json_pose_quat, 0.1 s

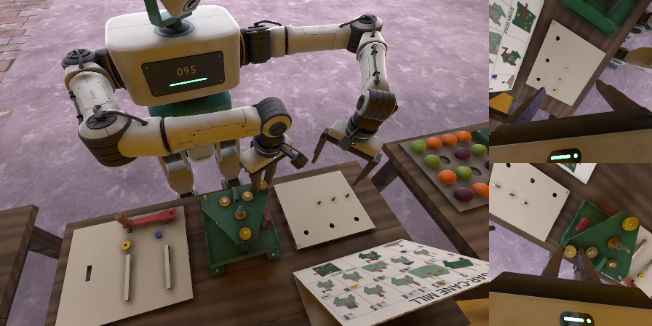R 405 124 208, 0 0 -100, 28 -96 0, 36. L 426 371 189, 0 0 -100, -85 -53 0, 128. Base. Camera 688 -46 760, -54 22 -81, 35 94 2
{"right": {"position": [0.405, 0.124, 0.208], "rotation": [0.002, -0.990, -0.144, 0.002], "gripper": 0.036}, "left": {"position": [0.426, 0.371, 0.189], "rotation": [0.000, -0.876, 0.483, 0.001], "gripper": 0.128}, "base": [0.000, 0.000, 0.000]}

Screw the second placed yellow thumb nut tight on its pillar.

{"right": {"rotation": [0.001, -0.929, -0.371, 0.002]}}
